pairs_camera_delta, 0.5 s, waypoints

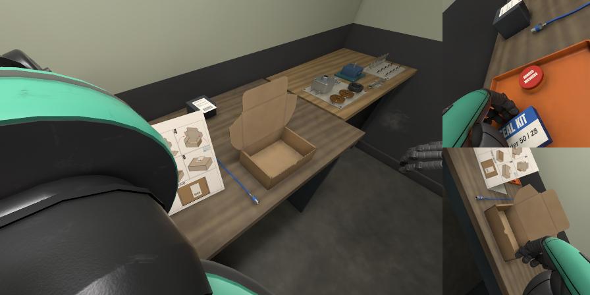R 490 68 439, 10 42 90, -87 -40 28, 88, tips 15 -4 124, 21 98 126, 4 98 125, -12 99 122, -28 99 105. L -404 -5 826, 0 69 72, -49 63 -61, 70, tips 15 -5 124, 21 -89 126, 4 -89 125, -13 -90 122, -28 -91 108. Base. Head 46 46. Camera 613, -1 -69 -72

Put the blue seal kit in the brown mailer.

R: position x=+0 y=+0 z=+0 grip=+1 thumb thumb_x=+0 thumb_y=+0 thumb_z=+0 middle middle_x=+0 middle_y=+1 middle_z=+0 ring ring_x=+0 ring_y=+0 ring_z=+0 little little_x=+0 little_y=+0 little_z=+1 | L: position x=+0 y=+0 z=+0 grip=-18 thumb thumb_x=+0 thumb_y=-9 thumb_z=+0 index index_x=+0 index_y=+8 index_z=+0 middle middle_x=+0 middle_y=+10 middle_z=+0 ring ring_x=+0 ring_y=+9 ring_z=+0 little little_x=+0 little_y=+12 little_z=+1 | base forward=+0 left=+0 turn_left=+0.0
